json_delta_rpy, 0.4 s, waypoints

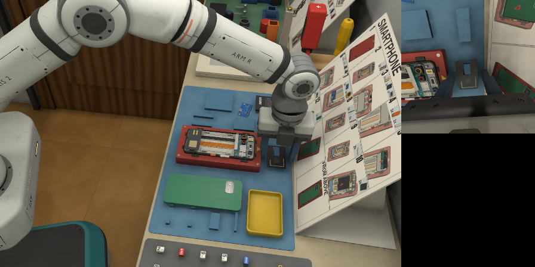R 727 -60 17, 0 0 -100, 95 -32 0, 54. Base. Camera 428 -581 681, 15 67 -72, 98 -20 2

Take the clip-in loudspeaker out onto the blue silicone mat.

{"arm": {"position": {"x": -13.8, "y": 4.8, "z": 31.9}, "rotation": {"roll": 0.4, "pitch": 0.1, "yaw": -0.4}, "grip": 0.30}, "base": {"forward": -0.2, "left": 0.0, "turn_left": 0.0}}
